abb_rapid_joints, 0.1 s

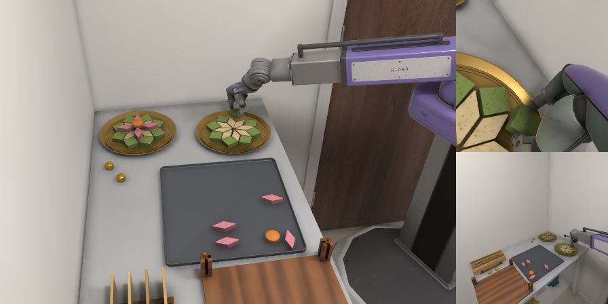R joints 45 77 126 -30 -52 55, 494 -523 860, 0 1 -100, 7 -100 -1, 13, tips 17 21 122, 15 66 123, 7 32 70, -8 29 64, -17 31 56. Torso joints 696. Camera 1209 662 1753, -40 -68 -61, -87 49 2
MoveAbsJ [44.5,77.1,126.1,-30.1,-52.0,54.7], vmax, fine, tool0;
g_MoveTo 13.4;
Set_thumb [16.5,20.7,121.9];
Set_index [15.1,66.2,122.7];
Set_middle [6.9,32.1,69.7];
Set_ring [-7.9,28.8,64.2];
Set_little [-16.9,31.4,56.4];
Set_torso [696.4];

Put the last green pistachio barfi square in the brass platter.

MoveAbsJ [44.5,75.8,128.8,-30.6,-50.9,55.5], vmax, fine, tool0;
g_MoveTo 0.3;
Set_thumb [16.6,29.8,119.9];
Set_index [15.7,57.4,121.7];
Set_middle [6.8,32.2,69.6];
Set_ring [-8.3,28.3,63.1];
Set_little [-16.4,31.4,57.2];
